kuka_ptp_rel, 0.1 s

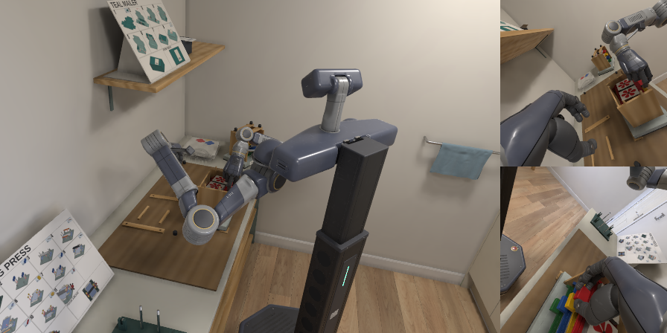R joints 3 58 -58 77 84 -90 -69, 398 101 178, 7 9 -99, -64 76 2, 17, tips 15 31 123, 25 59 124, 4 69 126, -10 43 56, -22 42 51. L joints 96 81 -62 95 120 -81 -43, 403 380 355, 18 -18 -97, -68 68 -26, 38, tips 16 -20 125, 24 -73 125, 6 -73 125, -10 -40 66, -21 -39 59. Torso joints 619. Base. Camera -642 948 1024, 65 -59 -48, -63 -77 9

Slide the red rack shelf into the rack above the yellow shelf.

R: PTP_REL {A1 -0.46, A2 0.33, A3 0.17, A4 -0.96, A5 0.09, A6 0.10, A7 -0.45}
R: GRIP(2.3)
R: SET_thumb({thumb_x 0.1, thumb_y -1.7, thumb_z 0.9})
R: SET_middle({middle_x -0.3, middle_y -0.9, middle_z -0.9})
L: GRIP(38.5)
